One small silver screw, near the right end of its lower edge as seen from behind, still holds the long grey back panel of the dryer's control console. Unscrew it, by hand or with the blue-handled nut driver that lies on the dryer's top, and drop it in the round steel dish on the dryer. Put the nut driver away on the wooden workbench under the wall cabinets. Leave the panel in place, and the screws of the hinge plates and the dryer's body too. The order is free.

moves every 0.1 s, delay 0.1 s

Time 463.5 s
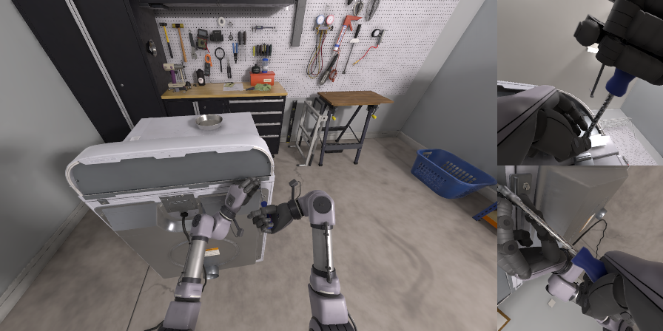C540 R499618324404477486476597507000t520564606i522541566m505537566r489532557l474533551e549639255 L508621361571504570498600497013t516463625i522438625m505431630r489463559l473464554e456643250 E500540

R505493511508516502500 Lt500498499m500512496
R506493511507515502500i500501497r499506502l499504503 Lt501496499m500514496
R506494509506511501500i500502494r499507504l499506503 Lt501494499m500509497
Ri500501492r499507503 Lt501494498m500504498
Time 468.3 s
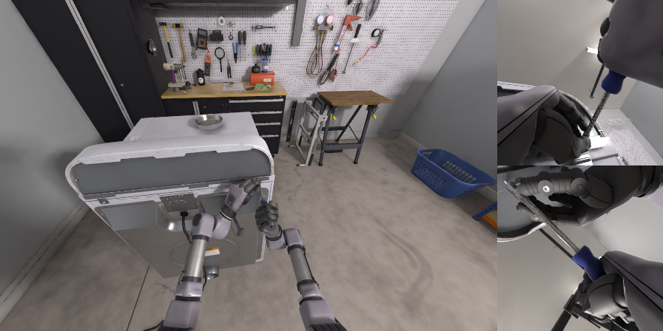C540 R522607327541409497409459498000t520565608i522544568m505538565r489535561l473536555e547642252 L508621361571504570497600497006t516462624i522438625m505444625r489463559l473464554e456642251 E500540

hold
R495490505511507482500
R486488504515507462500
R483491504516506453500
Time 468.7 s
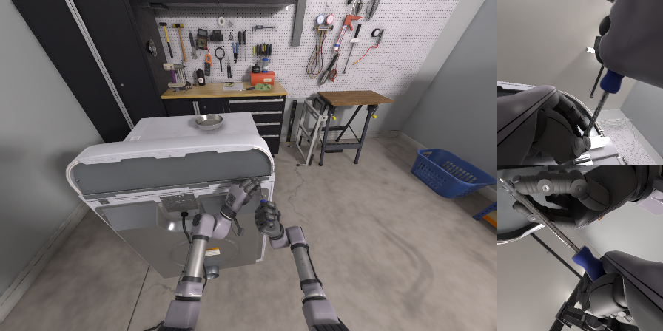C540 R519606326525404493403475496000t520565608i522544568m505538566r489535561l473537556e549642252 L508621361571504570497600497005t516462624i522438625m505444625r489463559l473464554e456642251 E500540

R481494504516505451500t505518483i500498493m500503496r500503495l500499497 Lm500500501
R480498504516504450500i500499493l500499497 Lm500499502
R481503505516504449500i500501492l500499497 Lm500498502
R484508506517503449500t505518482i500501492r500505500l500500499
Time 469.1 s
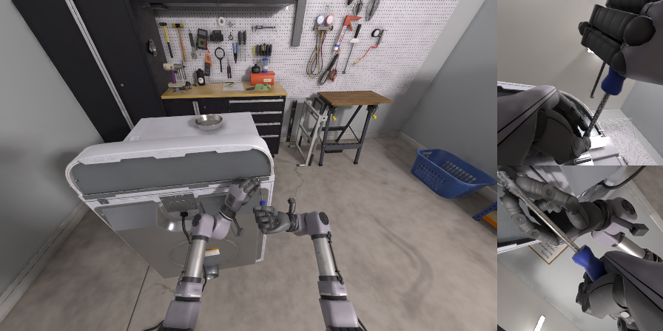C540 R508607324459411481410543495000t520565607i522542568m505537565r489533557l473535553e558643251 L508621361571504570497600497006t516462624i522438625m505444626r489463559l473464554e456642251 E500540

R486511507517503448500i500500492m500505498r499507504l500502502
R489514508517503446500t505518482i500501492m500505499l499504504 Lm500501499
R492514509516503451500 Lm500501498
R497506510514502467500t506522480i500498495m500506500r500504498l499503501 Lm500502498
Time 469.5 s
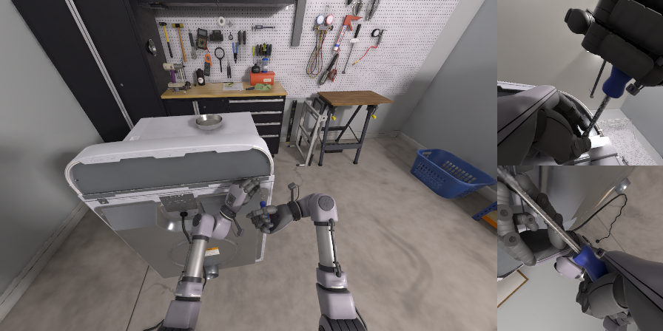C540 R500616322413460472458591501000t521566605i522544567m505536565r489534561l473535554e555638256 L508621361571504570497600497007t516463624i522438625m505443626r489463559l473464554e456642251 E500540

Ri500498494m500506501l499503500 Lm500503498
R499494509512500494500m500507502l499505500 Lm500505498
R499494509i500499493m500507502 Lm500506499
Ri500500493m500506500r500505500l499505502
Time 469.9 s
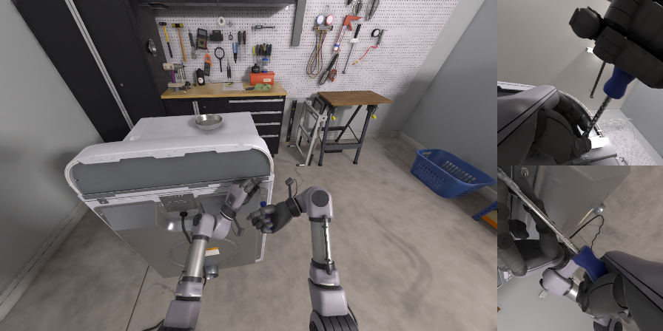C540 R499619323406477474476597503000t520566606i522543567m505539568r489533560l474535554e549636258 L509621361571504570498600497008t516464624i522438625m505444625r489463559l473464554e456642251 E500540

R500493509511498497500t501507497m500504496r499506501l499506502
Rt493473515i500500493m500502493l499506502
Rt493470512m500500490r499506502l499506502 Lm500500499
Rt492466510i500500491 Lm500500498
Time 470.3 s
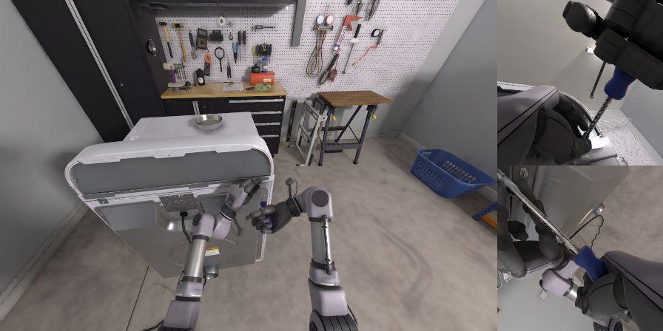C540 R499619323406477474476597503000t517553616i522542566m505540567r489534561l473535557e549636258 L509621361571504570498600497008t516464624i522438625m505444626r489463559l473464554e456642251 E500540

Rt493465505m500501490l499504499 Lm500501498
Rt494468502i500501491m500501490r500505500l499503497 Lm500503498
Rt497481500r500505499l499503496 Lm500504499
Rt499494500i500501493r500505498l499503496 Lm500505499
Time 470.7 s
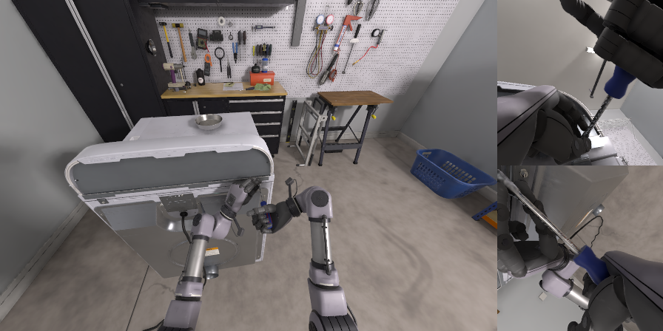C540 R499619323406478474477597503014t508511622i522540564m505538565r489534562l474534556e549636258 L509621361571504570497600497007t516463624i522438625m505443625r489463559l473464554e456642251 E500540

Ri500502494m500502492r500505498
hold
Lm500501500
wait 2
R500490512507506505500 Lm500502500
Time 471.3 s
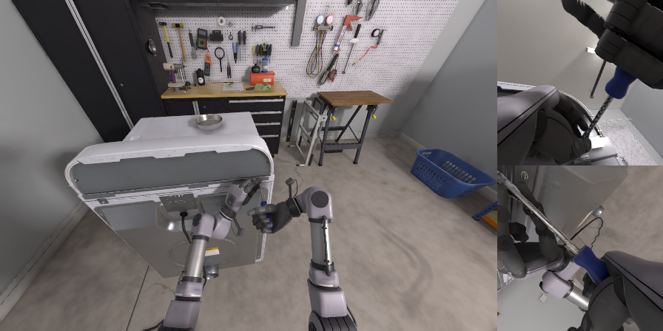C540 R499619323405479475477597504015t508509623i521540564m505538565r489533561l474534554e549636258 L508621361571504570497600497007t516463624i522438625m505444626r489463559l473464554e456642251 E500540

R502486516503515513500 Lm500503499
R507480516499515530500
R512476513497509547500
R520476511496505557500i500502498m500503500r500504497l499503501 Lm500500499
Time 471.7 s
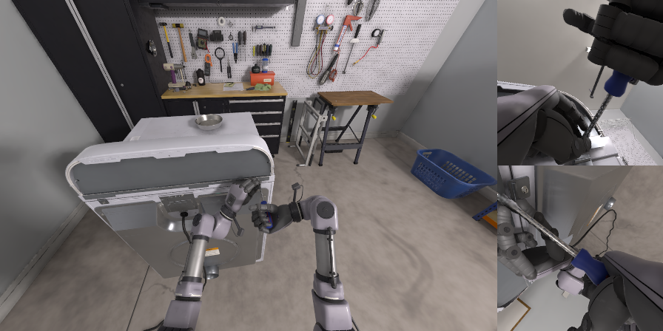C540 R499615326409458493458591504016t508509623i521541565m505538564r489534561l474534553e553643251 L508621361571504570497600497006t516463624i522438625m505444626r489463559l473464554e456642251 E500540

R526480511496503559500i500503497m500505500r500503495l499505501
R528486511496502559500i500502494m500505498r500502494l499505501
R526491510495502560500i500501493m500504497r500502493
R526496510495501561500i500500491m500502493r500501491l500502495 Lm500501501
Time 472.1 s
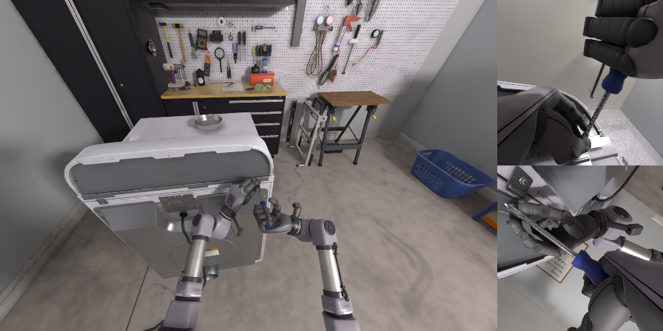C540 R510605328468406505405532499018t508509623i522542567m505542568r489536562l473536559e558648243 L508621361571504570497600497006t516463624i522438625m505444625r489463559l473464554e456642250 E500540

R526502509498501559500i500500491m500500490r500502492l500501492
R518501503511505541500
R509499498522511519500i500503500m500498497r500504500l500500496
R506495499520511508500i500505501m500498498r500505500l500501494
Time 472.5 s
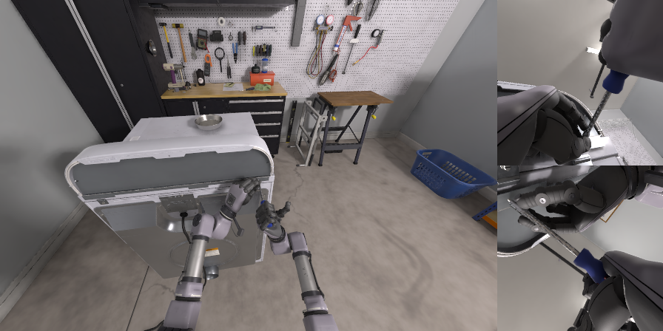C540 R522606329536407508407463500017t508509623i521540563m505541565r489534560l473535558e548646247 L508621361571504570497600497006t516462624i522438625m505444626r489463559l473464554e456642251 E500540

Ri501506502m500498497r500505500l500501492 Lm500501498
Ri501506500m500500495r500503495l500501493
Ri500504497m500502493r500501492 Lm500501498
R504492504t500501501i500502495r500501490l499502495
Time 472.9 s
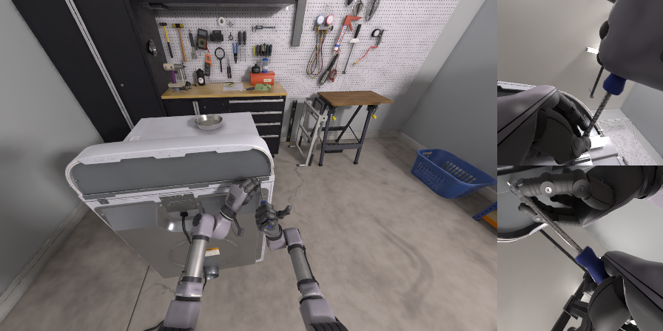C540 R522607327541409497409459498017t508509623i522544567m505538566r489536565l474533556e547641252 L508621361571504570497600497006t516462624i522438625m505444625r489463559l473464554e456642251 E500540

Rt503517501i500500492r500501490l499503497 Lm500502500
Rt505530500i500500492m500503495r500501490l499504499
Rt507536496i500501492m500504497r500501490l499504500
Rt508537489i500501491r500501490l499505500
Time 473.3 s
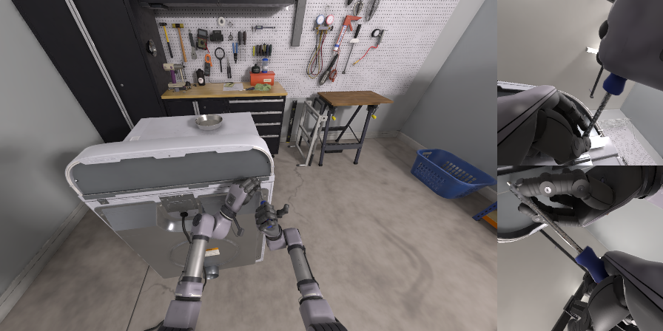C540 R522607327541409497409459498001t510524624i522542565m505538565r489535563l474533556e547641252 L508621361571504570497600497006t516462624i522438625m505444625r489463559l473464554e456642251 E500540

Rt509537482m500504497r500503495l499504499
Rt508530480i500501492r500505499
Rt507523481m500503495r499506502l499503496
Rt506522481r499507503l499502495
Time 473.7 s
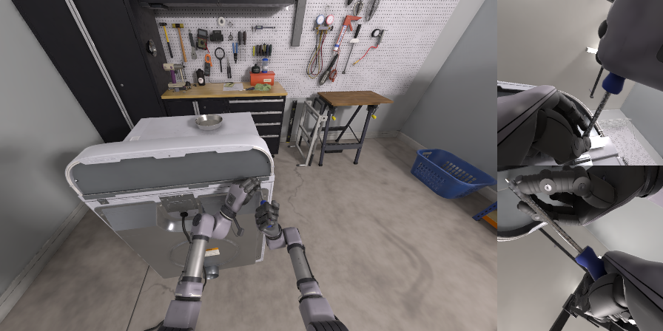C540 R522606327541409496409459498000t518559614i522542564m505540566r489533557l474534559e547641253 L508621361571504570497600497006t516462624i522438625m505444625r489463559l473464554e456642251 E500540

Rt506521482m500502493r499507503l500501493
Rt506520482m500502492r499507503l500501492
hold
hold
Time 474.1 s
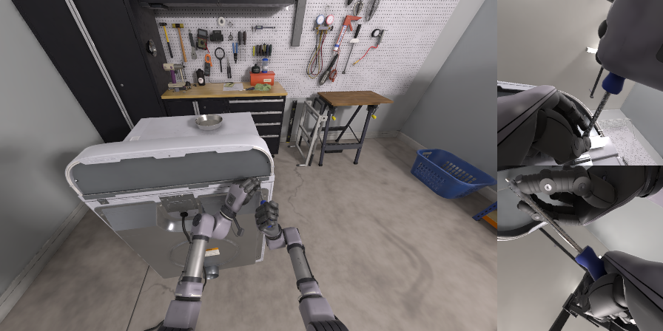C540 R522606327542409496409458498000t519563609i522542564m505540566r489534560l474534557e547641253 L508621361571504570497600497006t516462624i522438625m505444625r489463559l473464554e456642251 E500540

R495491503510507482500
R486489502514506462500
R483491502515505453500
R482494502514505452500t506519482i500501500m500501499r500503498l499502498
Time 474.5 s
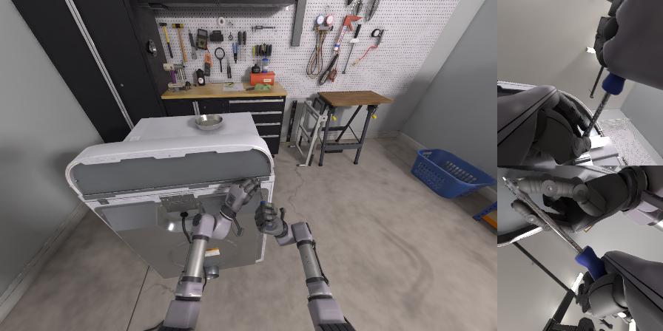C540 R517605326508401489400492496000t519563609i522542564m505539565r489534561l474534556e552642252 L508621361571504570497600497006t516463624i522438625m505444625r489463559l473464554e456642251 E500540

R479499502516504450500m500502499r500504497l499503498 Lm500501500
R480504503516503449500t506520482i500502499m500504498r500502493l499504499
R484508504515503450500t506519482i500503498r500503494l499504499
R486511505516503447500t507524478i500502497m500504497l499505500
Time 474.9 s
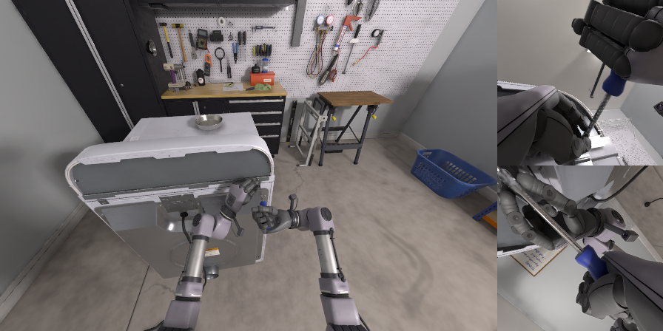C540 R505608323444420477418558496000t520565607i522542564m505540565r489533558l474534555e559642252 L508621361571504570497600497007t516463624i522438625m505444625r489463559l473464554e456642251 E500540

R490515507516503448500t507525477i500501496m500504496r500506501 Lm500502500
R493515507516503451500i500501495m500503495r499507504l499505501
R497507508514502467500
Lm500500499
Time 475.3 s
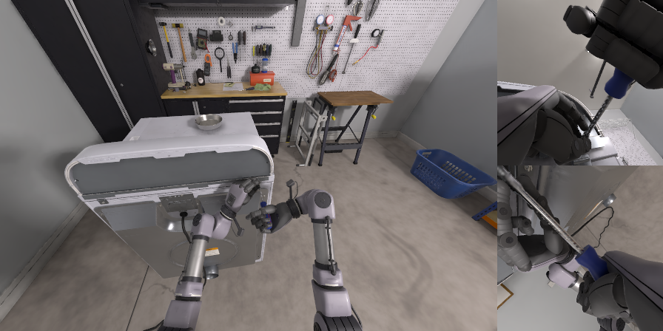C540 R499618323408472472470595503000t519565607i522542563m505540565r489533559l474534556e552637257 L508621361571504570498600497007t516464624i522438625m505445626r489463559l473464554e456642251 E500540

R501495508511499494500
Lm500500498
hold
Rt503512492i500499499m500501498r500505499l499502498 Lm500501500
Rt492473515m500501497l499503497
